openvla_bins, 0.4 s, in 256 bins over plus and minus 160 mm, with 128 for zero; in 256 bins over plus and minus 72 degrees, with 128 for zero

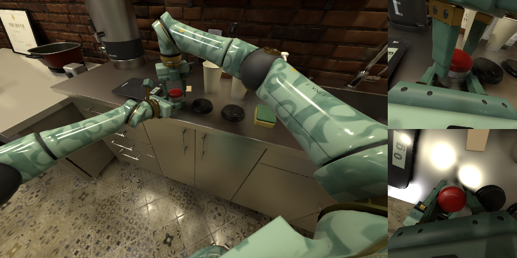R -75 -143 534, 1 69 72, 96 -22 20, 61. L -75 -122 558, 56 -37 74, 81 42 -40, 61. Camera 334, 0 -69 -72

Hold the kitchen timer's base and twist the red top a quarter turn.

128 128 128 128 127 129 188 128 128 128 128 127 128 188
